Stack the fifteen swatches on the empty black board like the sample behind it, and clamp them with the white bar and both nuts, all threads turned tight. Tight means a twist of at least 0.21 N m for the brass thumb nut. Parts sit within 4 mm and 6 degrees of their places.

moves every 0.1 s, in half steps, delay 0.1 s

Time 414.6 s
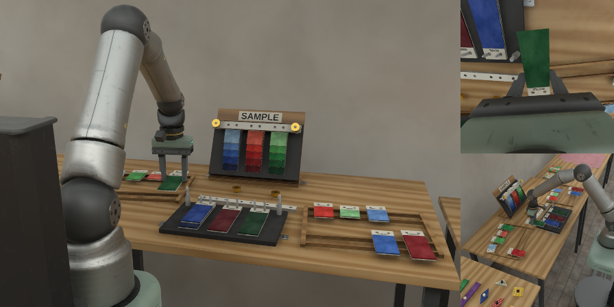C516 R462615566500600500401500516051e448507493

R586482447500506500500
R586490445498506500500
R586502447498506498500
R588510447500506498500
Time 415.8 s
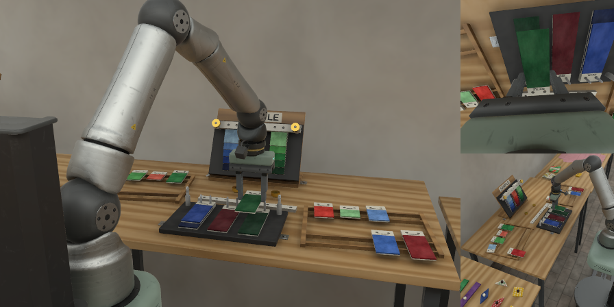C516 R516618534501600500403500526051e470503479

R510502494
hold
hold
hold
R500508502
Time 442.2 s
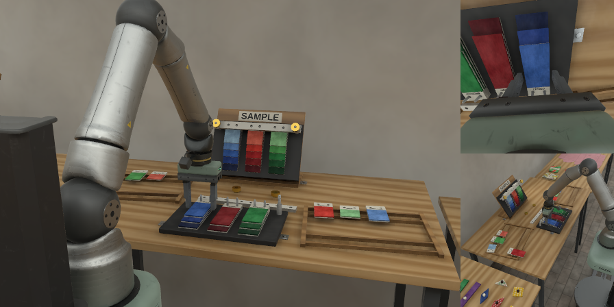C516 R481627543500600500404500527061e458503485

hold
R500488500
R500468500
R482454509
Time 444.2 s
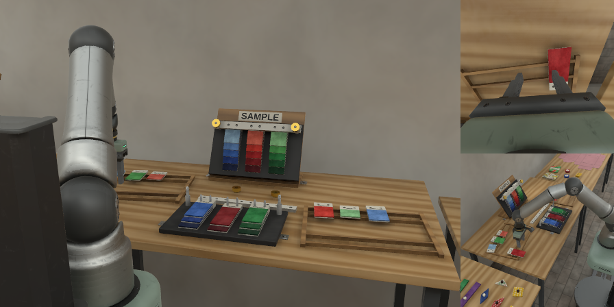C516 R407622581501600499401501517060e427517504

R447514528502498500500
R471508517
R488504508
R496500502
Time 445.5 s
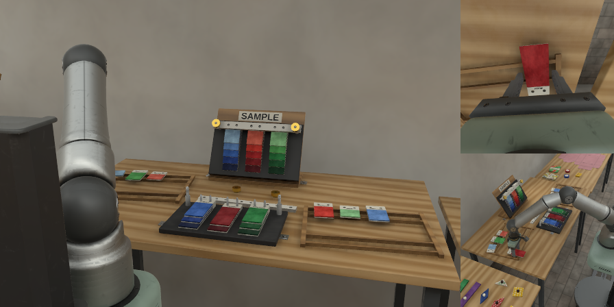C516 R397630586500600500401500516060e420527511

hold
R500500500500500500486
R500500500
hold
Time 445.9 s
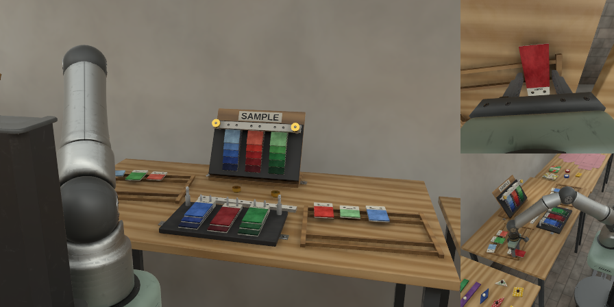C516 R397631586500600500401500516060e420527511

hold
hold
hold
R500496500
R500478500
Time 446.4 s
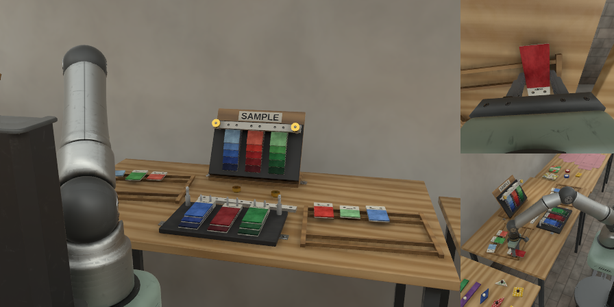C516 R397631586500600500401500516051e420527511

R506460498
R537460483
R573472466
R591476457498502500500
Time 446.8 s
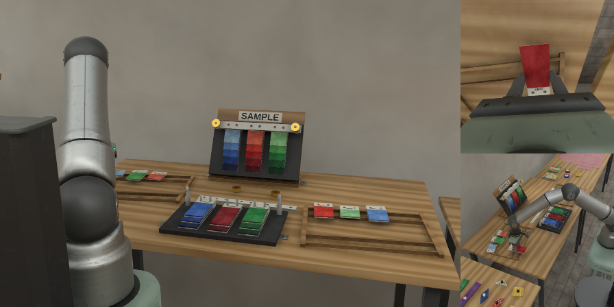C516 R402624583500600500401500516051e422523508

R593478455498504500500
R593478455
R593476455500502500500
R593476455500504500500
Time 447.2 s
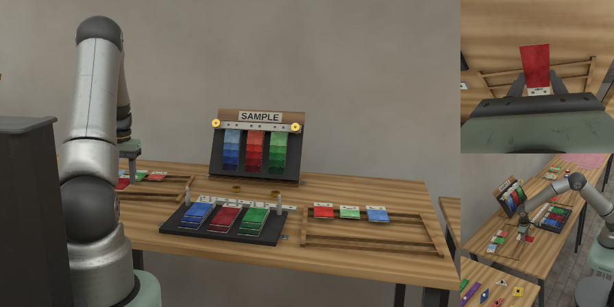C516 R423619574500600500402500518051e433512500

R593478457
R593480457498502500500
R593482455498504500500
R595488455500504498500
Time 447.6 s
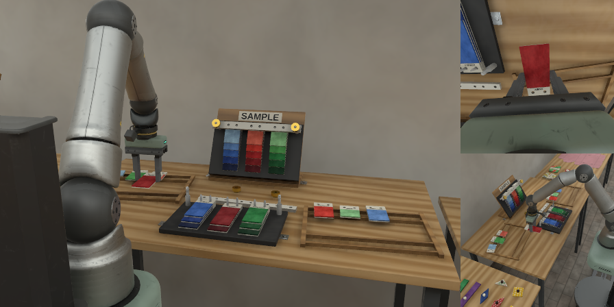C516 R444614564499600500402499520051e442504491

R595492455500504498500
R595498455
R595502455500504500500
R595506455500504500500
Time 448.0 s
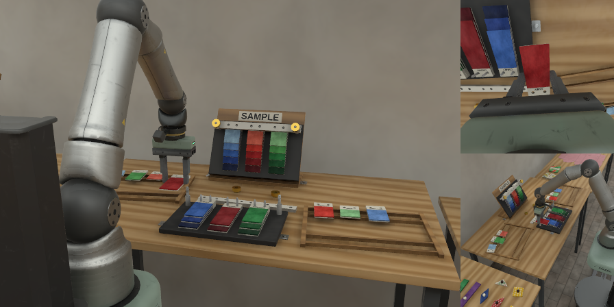C516 R465613554500600500403500523051e450500484

R595512453
R595516455500502500500
R591518457500504500500
R579518462
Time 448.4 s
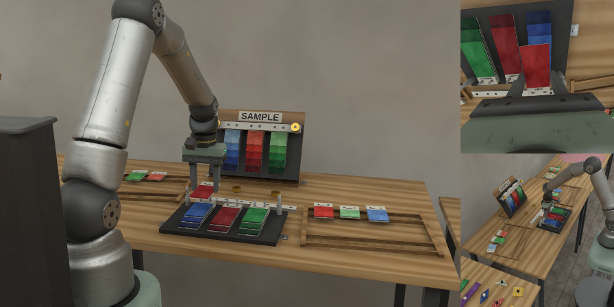C516 R486615544500600500403499525051e458499480

R565516468
R543510481
R522506491
R508502496
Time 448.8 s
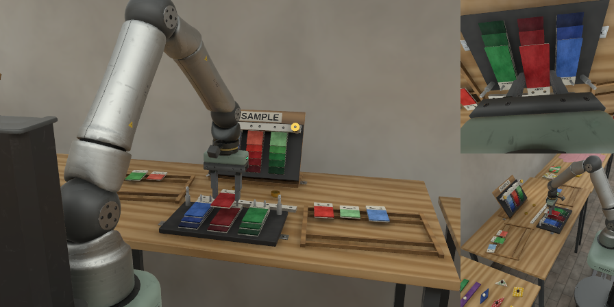C516 R499618539499600500403499526051e464501479

R504500498
hold
hold
R500506500
R500512500500502498500
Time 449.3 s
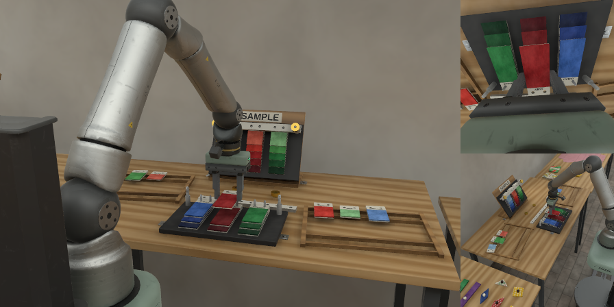C516 R500619538500600500403500526051e465501479

R500516500
R498518498500500500500
R500526498
R500532500
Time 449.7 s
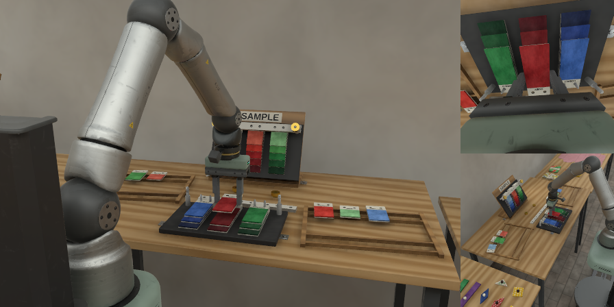C516 R499622538500600500404500527051e465502481

R500526502
R500512500
hold
hold
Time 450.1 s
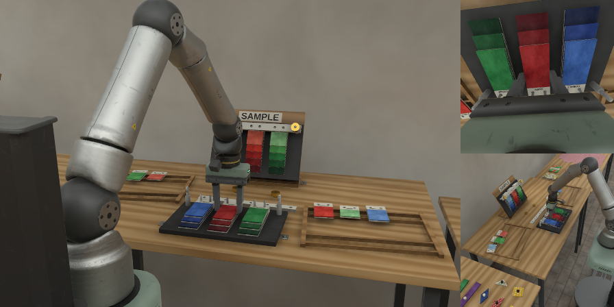C516 R500627538500600500404500527051e467504483

hold
R500500500500500500510
R500500500500500500509
hold
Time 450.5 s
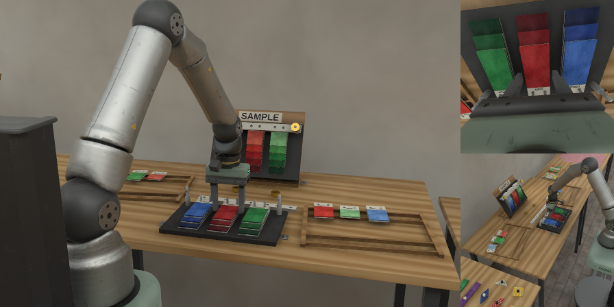C516 R500627538500600500404500527061e467504483

hold
R500490500
R500470500
R520456501
R554456506500498500500
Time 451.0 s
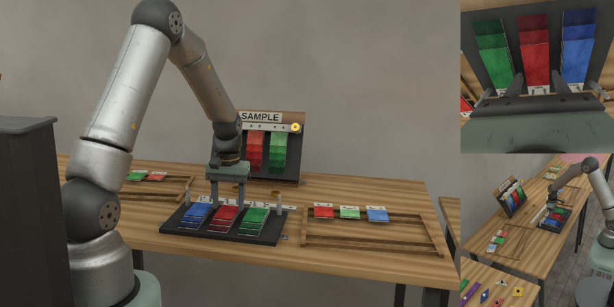C516 R500624538500600500404500527060e466503482

R582460509500496500500
R592468511500496500500
R596478511500496500500
R598486511500494500500
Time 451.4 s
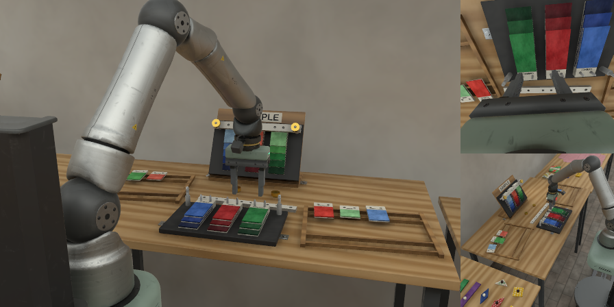C516 R515615540500600500403500524060e471504480

R598494511500494500500
R600502511500496500500
R600512511500496500500
R596520511500494498500
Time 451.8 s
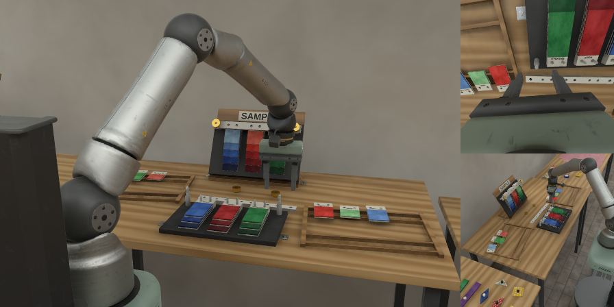C516 R538613543500600500402500521060e483513484

R592530511500494498500
R586540509
R572540508500498500500
R548530507
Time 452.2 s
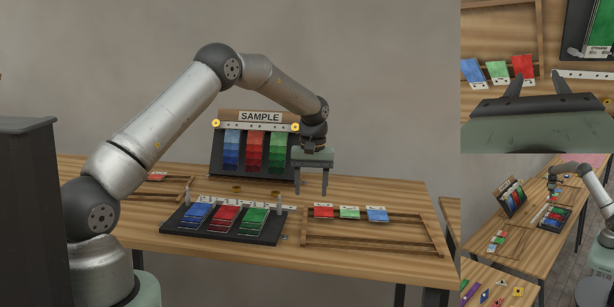C516 R558620545500600499401500517060e496528488

R528518503502498498500
R512508502
hold
hold
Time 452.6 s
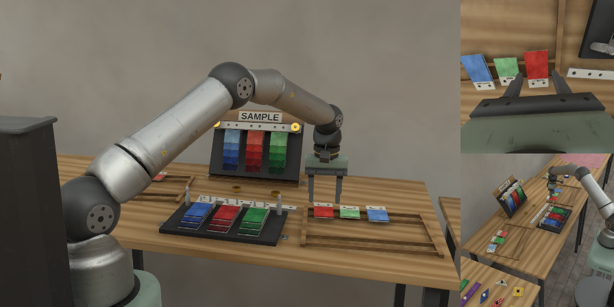C516 R566624546500600500401500516060e501536490

hold
hold
R500516500
R500532500
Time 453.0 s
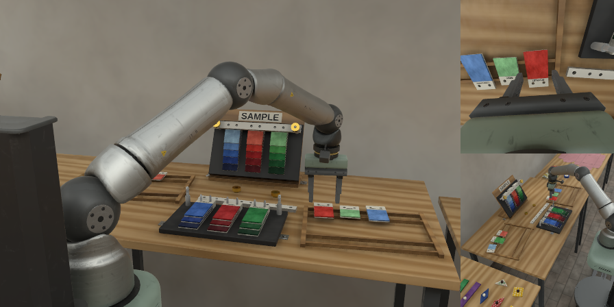C516 R566625546500600500401500516060e501535490

R500532500
R500522500
R500510500
R500504500
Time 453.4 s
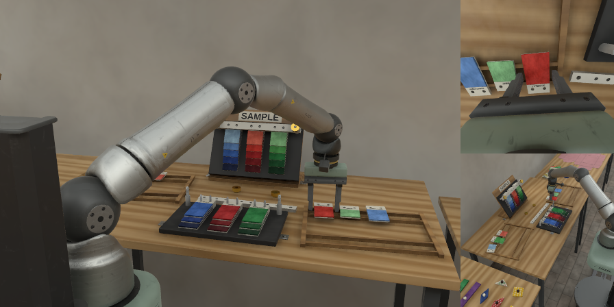C516 R566631546500600500401500516060e502538491

hold
R500500502500500500486
hold
R500500500
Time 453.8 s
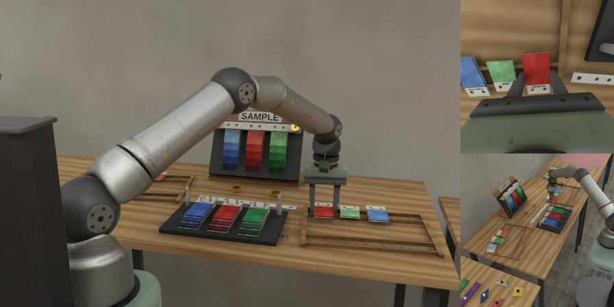C516 R566631546500600500401500516051e502538491

hold
R500488500
R500466500
R482448499
R448442496500502500500
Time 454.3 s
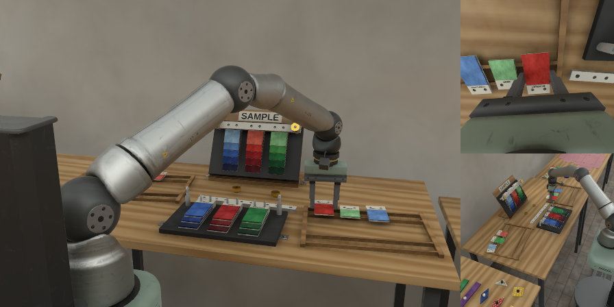C516 R566627546500600500401500516051e502537490

R422442494500504500500
R410446491498504500500
R402462491498504502500
R396482493500506502500
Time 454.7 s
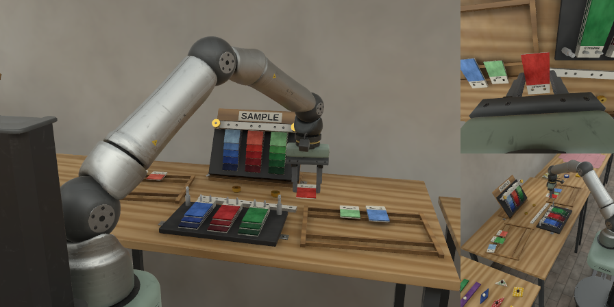C516 R550615545501600500402501518051e491520487

R394498491500506502500
R394508491498506500500
R394516491498506500500
R394518491500506502500
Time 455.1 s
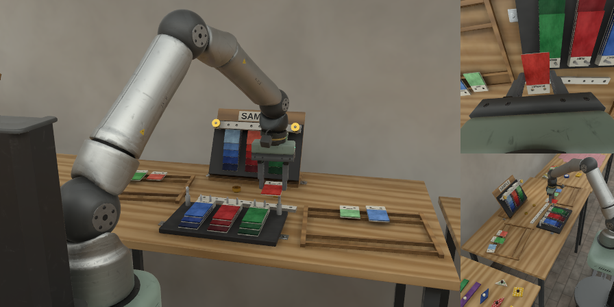C516 R527614543501600500403501522051e477508483

R404518491
R416516493500502500500
R436512496500502500500
R464506497
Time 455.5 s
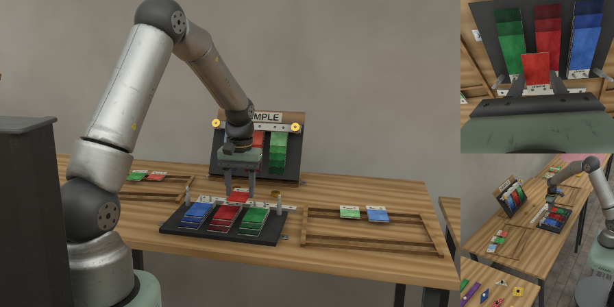C516 R505618541500600500403500526051e467503481

R484502498
R494500500
R498500502
hold
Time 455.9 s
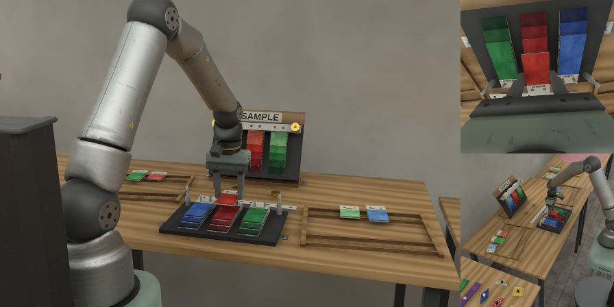C516 R500618540500600500403500526051e465502480

hold
hold
R500508498
R500514498
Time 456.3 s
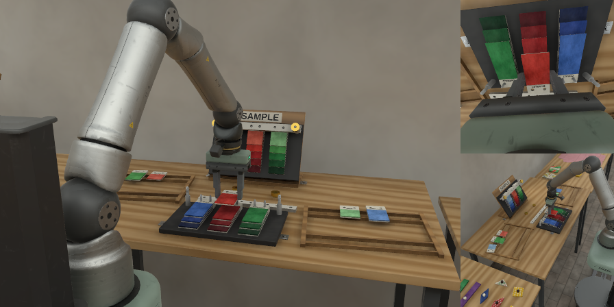C516 R500619540500600500403500526051e465502480

R502516498
R500516498
R500520500
R500524500
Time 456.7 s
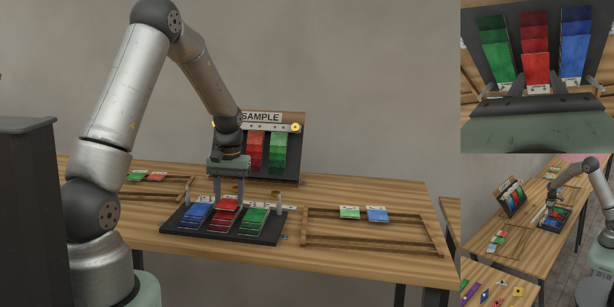C516 R500622540500600500403500526051e466503482

R500518500
R500508500
hold
R500502500
hold
